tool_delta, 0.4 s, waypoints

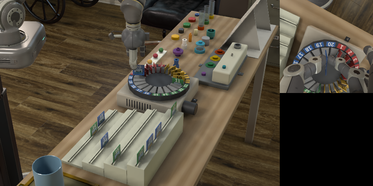R -27 925 1680, 1 100 6, 7 -6 100, 0, tips 0 -11 175, 30 95 176, 0 10 178, -30 94 176. Base. Camera 1104, 0 54 84, 100 0 0

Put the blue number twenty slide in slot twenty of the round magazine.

R500515519499500507500t500510495i500500500m500484492r500500500 B500500500
